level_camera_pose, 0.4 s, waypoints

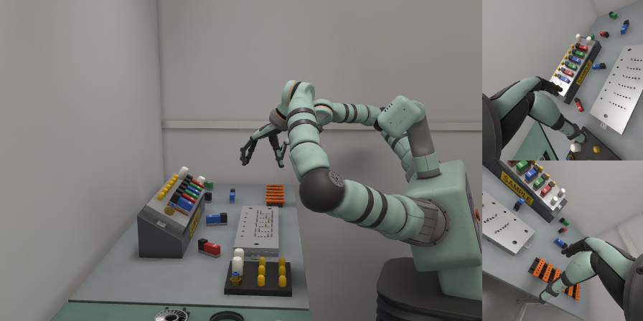R 181 378 1628, 0 100 0, -97 0 25, 81, tips 13 -8 104, 18 84 106, 3 87 105. L 57 283 1207, 0 100 0, 91 0 -42, 81, tips 13 10 103, 18 -89 104, 3 -90 105. Base. Camera 549, 0 22 97, 100 0 0
R545594657500600500403500525081t500500500i500500500m500500500 L514571552500600500591500458081t500500500i500500500m500500500 B500500500

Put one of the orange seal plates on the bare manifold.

R535616660500600500401500515073t500508502i500499500m500497500
